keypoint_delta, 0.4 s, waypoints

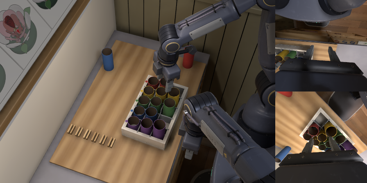R 82 1040 772, -4 100 -1, 41 0 -91, 53. L 150 992 492, 0 100 0, -34 0 -94, 50. Base. Camera 1183, -1 82 58, 100 1 0

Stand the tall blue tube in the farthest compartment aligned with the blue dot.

R435505565487498495477498491 L502500500501500499502500499 B500500500
